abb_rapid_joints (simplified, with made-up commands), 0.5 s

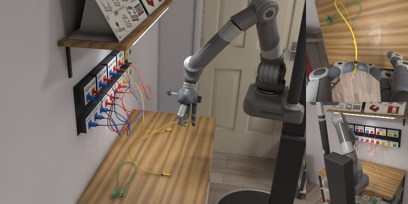R joints -78 25 -43 123 -115 -42 -83, 408 369 1017, 5 31 -95, 0 -95 -31, 3, tips 0 -18 157, 30 94 176, 0 8 159, -30 103 173. Torso joints 825. Base. Camera -7 1846 1852, 32 -85 -42, -93 -36 1
MoveAbsJ [-78.0,24.8,-43.3,122.8,-114.8,-42.4,-83.1], v10, fine, tool0;
g_MoveTo 2.5;
Set_thumb [0.0,-18.1,156.5];
Set_index [30.3,93.9,176.0];
Set_middle [0.0,7.7,159.5];
Set_ring [-30.3,103.3,173.2];
Set_torso [824.9];
Set_base [0.0,0.0,0.0];

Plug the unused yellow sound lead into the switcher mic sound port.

MoveAbsJ [-71.4,9.7,-49.6,131.6,-108.1,-48.8,-58.3], v300, fine, tool0;
g_MoveTo 0.4;
Set_thumb [0.0,-0.2,145.5];
Set_index [30.3,94.0,176.0];
Set_middle [0.0,-20.6,138.2];
Set_ring [-30.3,108.0,170.0];
